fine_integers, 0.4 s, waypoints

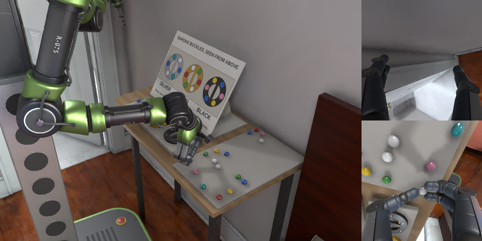R 319 -213 31, 0 0 -100, -87 -49 0, 9, tips 0 -14 129, 12 13 131, -12 11 131. L 452 762 259, 41 63 -66, -16 -66 -73, 126, tips 0 75 145, 12 -74 147, -12 -74 147. Base. Camera -102 -991 749, 38 75 -54, 89 -45 -1
31948,-21333,3076,27092,-15894,29,889,0,-1371,12898,1151,1315,13057,-1152,1142,13064,45167,76156,25933,-22931,4074,-4195,12610,0,7518,14543,1151,-7409,14653,-1152,-7409,14653,0,0,0

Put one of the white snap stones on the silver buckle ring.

30764,-7243,5546,30261,-8447,-6,518,0,-1242,12844,1151,1141,12976,-1151,1031,13009,45161,76152,25936,-22919,4073,-4196,12610,0,7519,14542,1151,-7410,14652,-1151,-7410,14652,12,-3,-1
